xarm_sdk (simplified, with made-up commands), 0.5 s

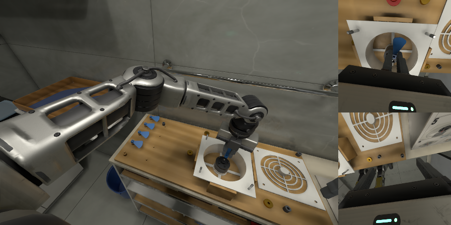R 369 -354 970, 0 0 -100, 0 -100 0, 110. L 456 -80 900, 0 1 -100, -19 -98 -1, 12. Base. Camera 120 29 1323, 73 27 -63, 35 -94 0
right.set_servo_cartesian([368.7, -353.8, 969.7, -180.0, -0.1, 0.0])
right.set_gripper_position(850)
left.set_servo_cartesian([456.4, -79.5, 900.1, -179.6, 0.1, -11.1])
left.set_gripper_position(94)
base.move(0.0, 0.0, 0.0)

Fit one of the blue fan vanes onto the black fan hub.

right.set_servo_cartesian([368.7, -353.6, 970.0, -180.0, -0.1, 0.0])
left.set_servo_cartesian([457.2, -79.3, 896.6, -180.1, -0.2, -11.1])
left.set_gripper_position(72)
